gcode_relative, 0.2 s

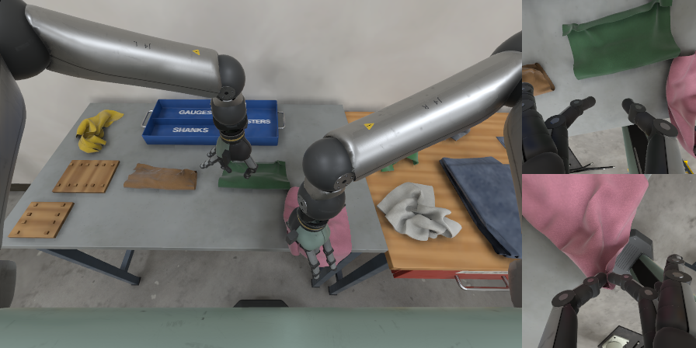R 312 -102 107, 0 -1 -100, -81 -58 1, 0, tips 0 -12 144, 23 88 141, 0 5 144, -23 78 145. L 519 70 129, 0 1 -100, -34 -94 0, 39, tips 0 29 145, 23 -102 129, 0 -28 147, -23 -102 130. Base. Head 0 54. Camera 128 0 665, 58 0 -81, 0 -100 0

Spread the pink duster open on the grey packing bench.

T1 G91 G1 X3.1 Y-1.2 Z4.4 A0.0 B0.0 C0.5 S0.0
T2 G91 G1 X-1.0 Y1.7 Z0.2 A-0.5 B0.0 C1.5 S40.1
